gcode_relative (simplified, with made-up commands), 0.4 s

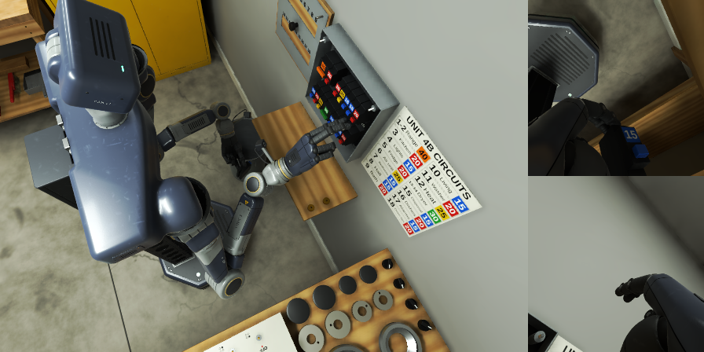R 489 -195 1350, 99 -13 -2, 2 2 100, 96, tips 15 -13 123, 23 106 124, 6 107 125, -10 40 66, -22 39 60. L 317 24 906, -3 -99 -12, 6 -12 99, 69, tips 15 -6 125, 24 -90 126, 7 -90 125, -10 -42 56, -22 -42 51. Base. Camera 141 -443 1989, 20 34 -92, 90 -44 3

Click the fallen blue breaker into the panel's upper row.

T1 G91 G1 X-0.2 Y0.3 Z0.2
T2 G91 G1 X12.4 Y8.6 Z22.3 A-4.9 B-2.3 C-3.9 S54.5
